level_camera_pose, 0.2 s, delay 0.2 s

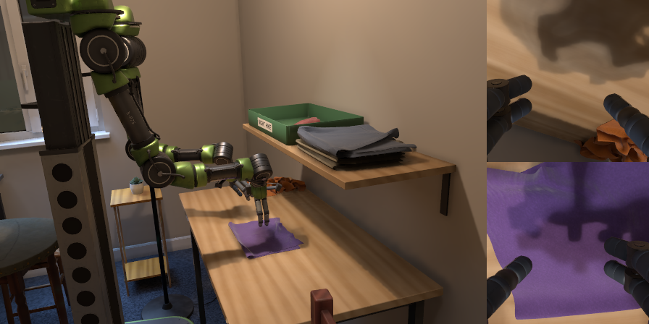R 28 607 1407, 3 100 6, 15 6 -99, 64, tips 0 -41 145, 12 40 147, -12 40 147. L -33 594 1625, 47 87 13, -51 15 85, 64, tips 0 41 146, 12 -40 146, -12 -40 147. Base. Camera 670, -2 27 96, 100 6 0
R507652602503600506515506401064t500500500i500500500m500500500 L492648656547587513449515585064t500500500i500500500m500500500 B500500500

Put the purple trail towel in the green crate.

R503651598503600503541502409065t500499500 L494649653551585514435528570065
